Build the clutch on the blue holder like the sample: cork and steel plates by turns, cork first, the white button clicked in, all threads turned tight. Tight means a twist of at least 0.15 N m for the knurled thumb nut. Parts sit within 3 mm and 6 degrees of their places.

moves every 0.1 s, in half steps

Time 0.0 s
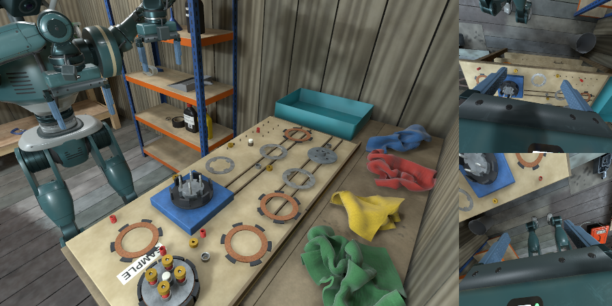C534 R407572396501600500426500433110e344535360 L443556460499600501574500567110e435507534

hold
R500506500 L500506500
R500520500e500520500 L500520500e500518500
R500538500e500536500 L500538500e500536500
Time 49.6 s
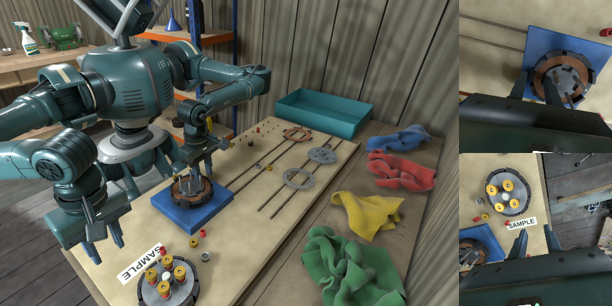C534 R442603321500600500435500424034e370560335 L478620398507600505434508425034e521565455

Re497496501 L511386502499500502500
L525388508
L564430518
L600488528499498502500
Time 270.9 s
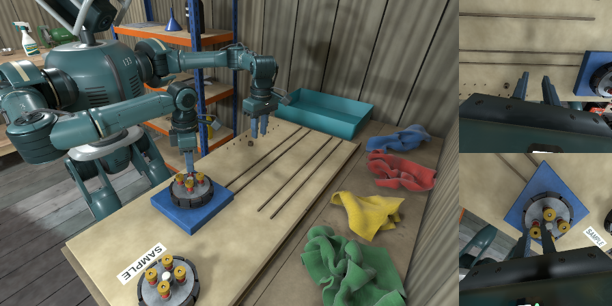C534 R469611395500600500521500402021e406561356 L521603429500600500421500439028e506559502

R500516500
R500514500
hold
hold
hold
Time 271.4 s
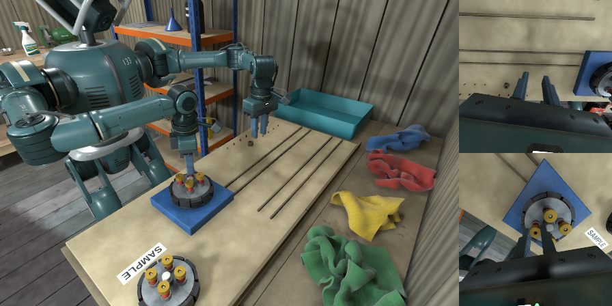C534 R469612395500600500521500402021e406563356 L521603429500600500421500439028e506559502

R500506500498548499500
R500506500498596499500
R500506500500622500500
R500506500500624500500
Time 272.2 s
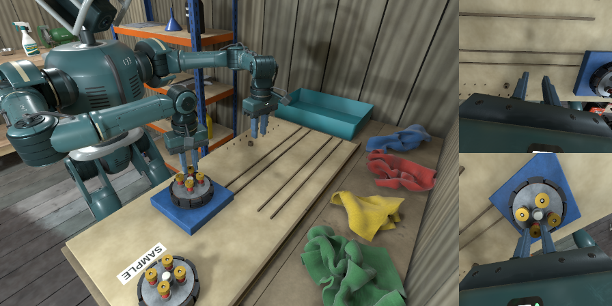C534 R469613395500600500407500463021e406563356 L521603429500600500421500439028e506559502

R502506501500624500500
R500506500500624500500
R500506500499624502500
R500506500499624502500
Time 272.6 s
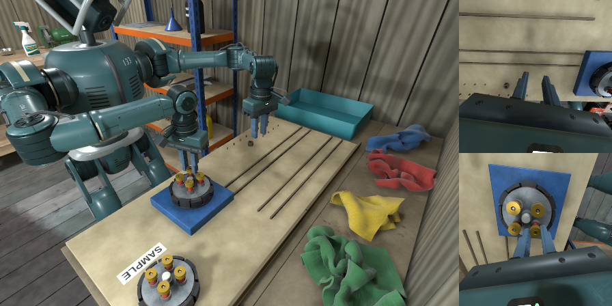C534 R469613395500600500412500547021e406562356 L521603429500600500421500439028e506559502

R502506501500624500500
R502506501500624500500
R500506500500624500500
R500506500500624500500e500496500 Le500502500
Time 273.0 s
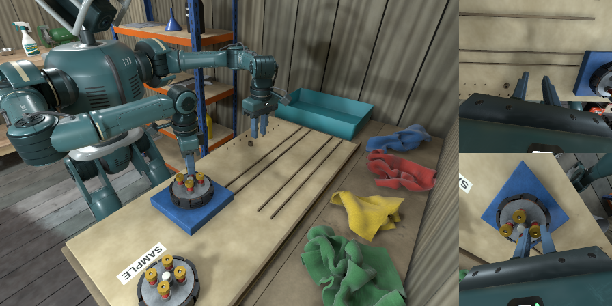C534 R469613395501600500469500595021e406563356 L521603429500600500421500439028e506559502

R500506500499626502500
R500506500499624502500
R500506500500624500500
R500506500500624500500
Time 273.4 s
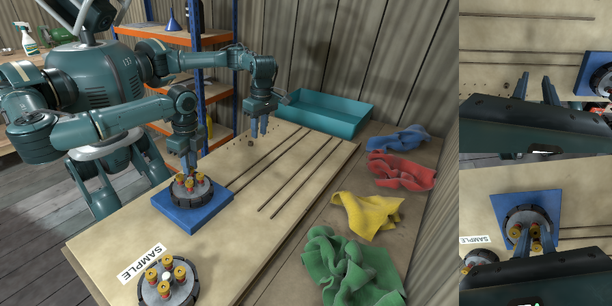C534 R469613395501600500562499579021e406562355 L521603429500600500421500439028e507559502

R500506500500624500500
R500506500499624502500
R500506500499624502500
R500506500500624500500
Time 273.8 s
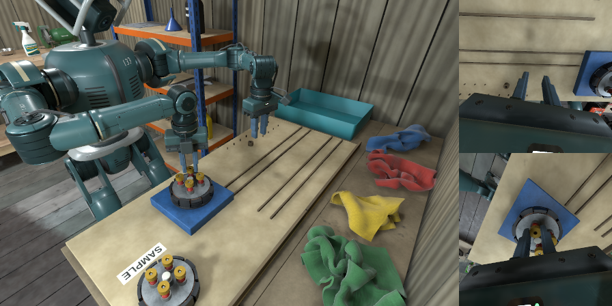C534 R469613395500600500599499514021e406562355 L521603429500600500421500439028e506559502

R500506500500624500500
R500506500500616500500
R500506500500576500500
R500506500500532500500
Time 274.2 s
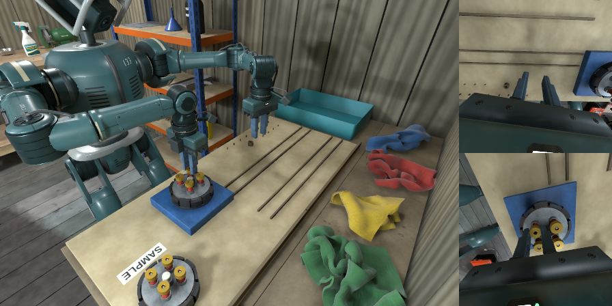C534 R469613395501600500576500434021e405562355 L521603429500600500421500439028e506559502

hold
hold
R500506500500450500510
R502506501500400500507
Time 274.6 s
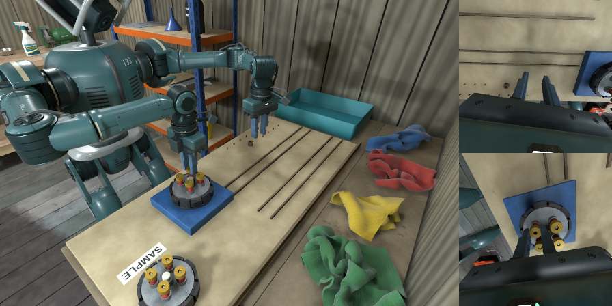C534 R469613395501600500581500441024e405562355 L521603429500600500421500439028e506559502

R502504501500376500500
R500500500500374500500
R500500500500374500500
R500500500500374500500
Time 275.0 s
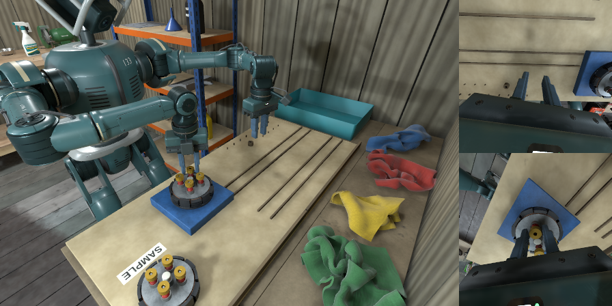C534 R469614395500600500597500526028e406562356 L521603429500600500421500439028e506559502

R500500500500376500500
R500500500500374500500
R500500500502374501500
R500500500502374501500
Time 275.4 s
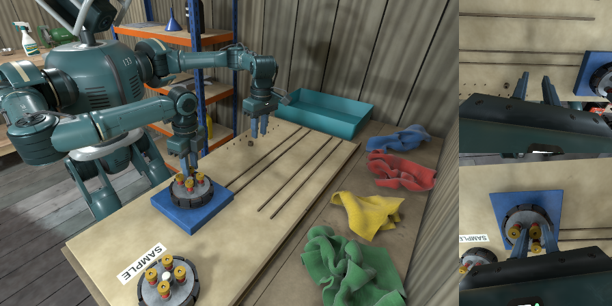C534 R469614395500600500550500587028e406562356 L521603429500600500421500439028e506559502

R500500500500374500500
R500500500501374498500
R500500500501374498500
R500500500500374500500
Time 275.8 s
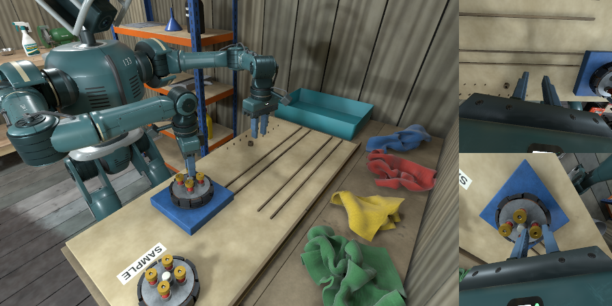C534 R469614395500600500454500589028e406563355 L521603429500600500421500439028e506559502

R500500500500374500500
R500500500500374500500
R500500500502374501500
R500500500500374500500
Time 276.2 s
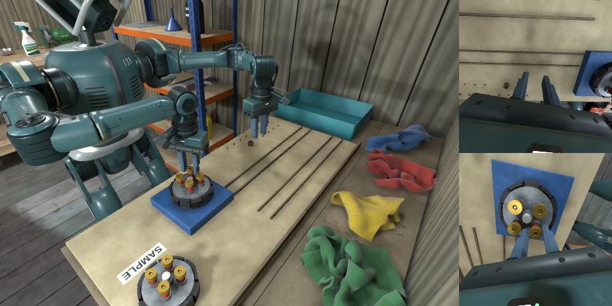C534 R469613395500600500402500520028e406563356 L521603429500600500421500439028e506559502

R500500500500374500500
R500500500500374500500
R500500500502374501500
R500500500502374501472
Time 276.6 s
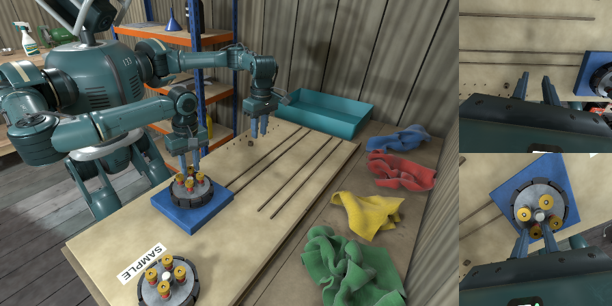C534 R470613395500600500424500436028e406563356 L521603429500600500421500439028e506559502

R500500500500374500500
R500500500500390500500
R500500500500474500500
R500500500500564500500
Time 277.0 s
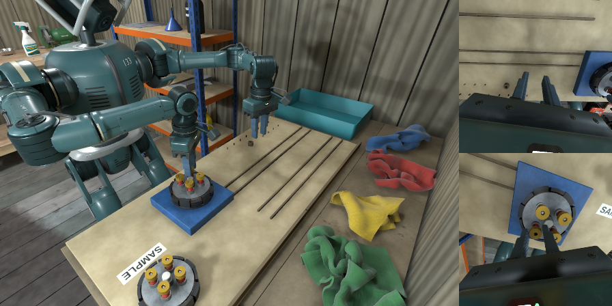C534 R470613395500600500476500403028e406563356 L521603429500600500421500439028e506559502

R500500500500614500500
R500500500500624500500
R500500500500626500500
R500500500500628500500
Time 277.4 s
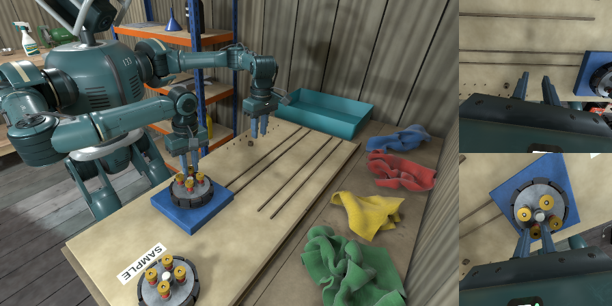C534 R469613395500600500412500453021e406563356 L521603429500600500421500439028e506559502

R500500500500626500500
R500500500499626502500
R502500501499626502500
R502500501499626502500
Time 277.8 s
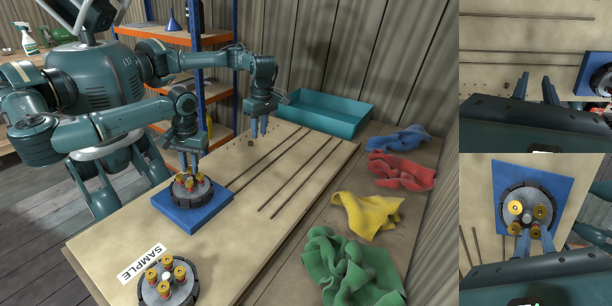C534 R469614395500600500408500540021e406563356 L521603429500600500421500439028e506559502

R502500501500626500500
R502500501500626500500e501494498
R502500501498626499500
R502500501498626499500
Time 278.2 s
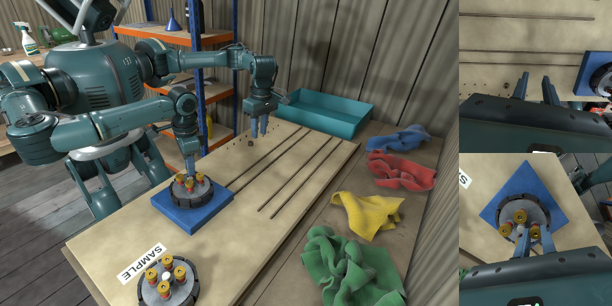C534 R469614395500600500473500596021e406562355 L521603429500600500421500439028e506559502

R503500499500626500500
R503500499500628500500
R503500499500626500500
R503500499498626499500
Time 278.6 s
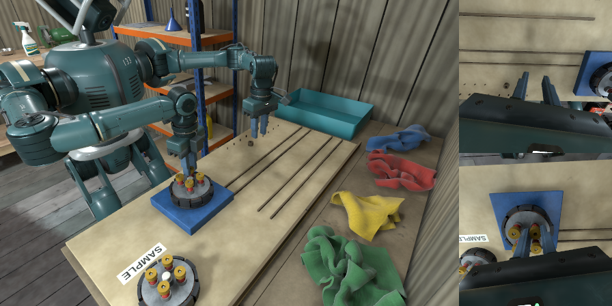C534 R469614395500600501559499581021e405563355 L521603429500600500421500439028e507559502

R503500499497626501500
R501500498499628502500
R501500498500626500500
R501500498500628500500e500492500 Le500502500
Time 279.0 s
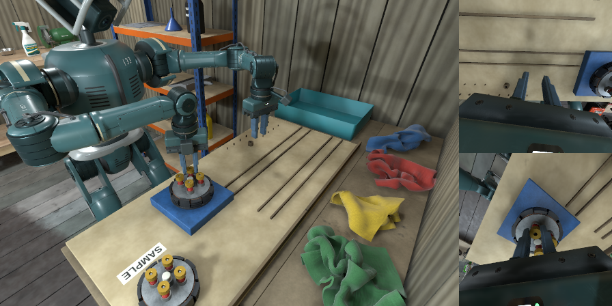C534 R469614395500600500600499505021e405563355 L521603429500600500421500439028e507559502

R501500498499626502500
R501500498499618502500
R501500498499578502500
R501500498500532500500
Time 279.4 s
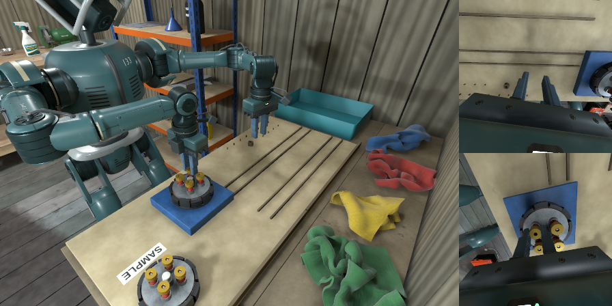C534 R469614395500600500575500434021e406562356 L521603429500600500421500439028e507559502

hold
hold
R500500500500450500510
R500500500500400500507
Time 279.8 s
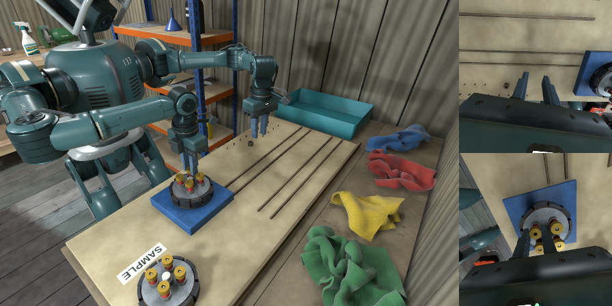C534 R469614395500600500581500441027e406562356 L521603429500600500421500439028e507559502

R500500500500374500500
R500500500500374500500
R500500500500374500500
R500500500502374501500
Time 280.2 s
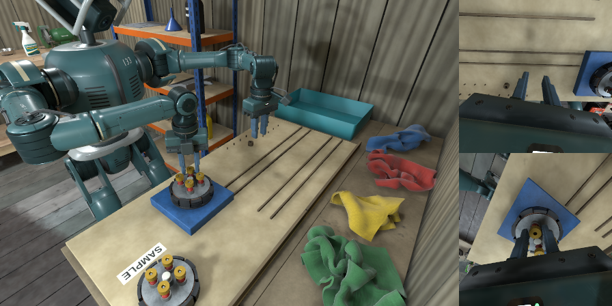C534 R470614395500600500597500525028e406562356 L521603429500600500421500439028e507559502

R500500500502374501500
R500500500501374498500
R500500500501374498500
R500500500500374500500
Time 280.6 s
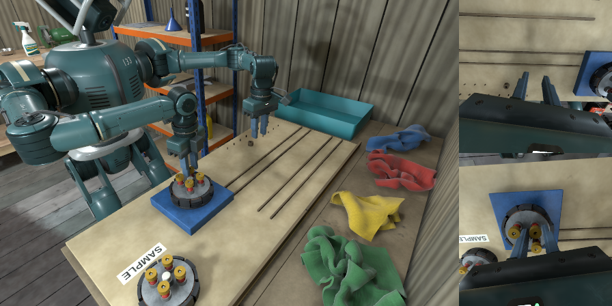C534 R469614395501600500541500591028e405562355 L521603429500600500421500439028e507559502

R500500500500374500500
R500500500500374500500
R500500500500374500500
R500500500502374501500
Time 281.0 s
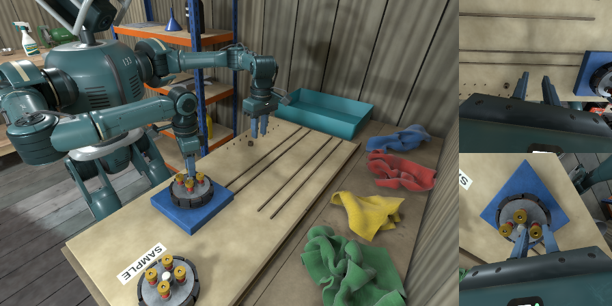C534 R469614395500600500454500589028e406562356 L521603429500600500421500439028e507559502

R500500500502374501500
R500500500500374500500
R499500502501374498500
R499500502500374500500
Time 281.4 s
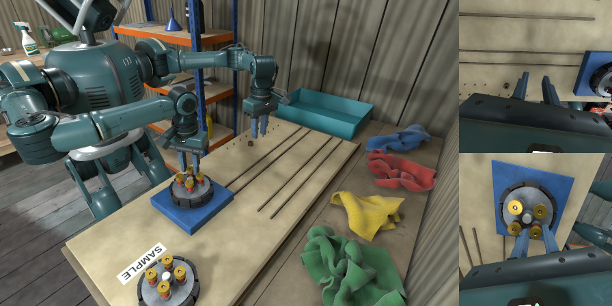C534 R469614395500600500402500519028e406562356 L521603429500600500421500439028e506559502

R500500500500374500500
R501500498500374500500
R501500498502374501500
R500500500502374501472
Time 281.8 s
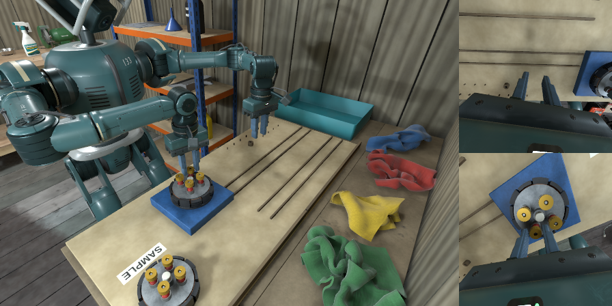C534 R469614395500600500424500436028e406562356 L521603429500600500421500439028e507559502

R499500502500374500500
R499500502500390500500
R500500500500472500500
R500500500500564500500
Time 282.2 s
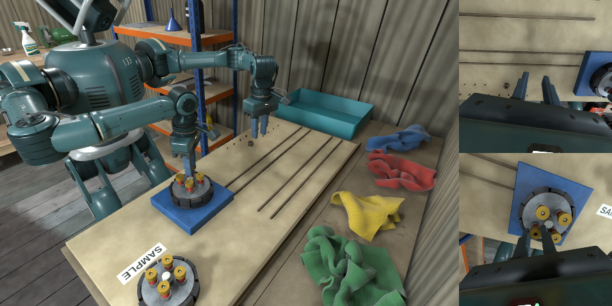C534 R470614395500600500477500403022e406563356 L521603429500600500421500439028e507559502

R500500500500616500500
R500500500500626500500
R500500500500626500500
R500500500500626500500
